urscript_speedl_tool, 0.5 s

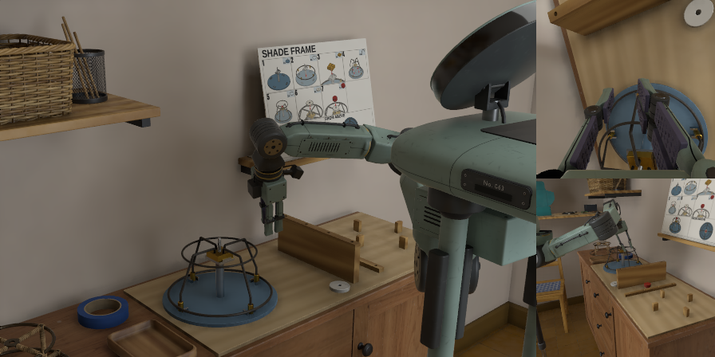R 6 585 1554, 2 93 38, 44 33 -84, 31. Camera 761, 0 29 96, 100 -1 0

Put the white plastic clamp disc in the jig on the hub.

speedl(in_tool([0.153, 0.152, 0.100, -0.20, -0.09, -0.96]), a=5)
rq_move(119)
